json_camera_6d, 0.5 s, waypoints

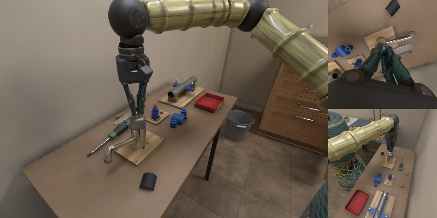R -83 -9 477, -1 85 52, -95 15 -26, 9. Camera 1199, 0 -86 -52
{"arm": {"position": [-0.083, -0.009, 0.477], "rotation": [0.301, 0.503, -0.810, -0.954, 0.148, -0.262], "gripper": 0.009}}

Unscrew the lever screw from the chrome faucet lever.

{"arm": {"position": [-0.076, -0.013, 0.484], "rotation": [0.927, 0.201, -0.318, -0.376, 0.485, -0.789], "gripper": 0.000}}
